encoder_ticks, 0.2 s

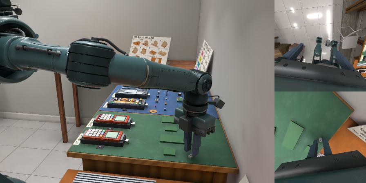R joints 78 102 -96 76 -83 73 -3, 254 -687 28, 0 0 -100, -42 -91 0, 18. L joints 122 49 -90 125 -59 97 -102, 313 162 269, 0 0 -100, 0 -100 0, 110. Torso joints 372. Base. Camera -349 -828 428, 83 44 -34, 47 -88 0
2932,3207,960,2910,1102,2883,2019,18,3437,2601,1026,3467,1382,3156,891,110,372,0,0,2048

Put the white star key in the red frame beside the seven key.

2927,3203,951,2907,1107,2870,2029,18,3437,2602,1026,3467,1382,3156,891,110,372,0,0,2048
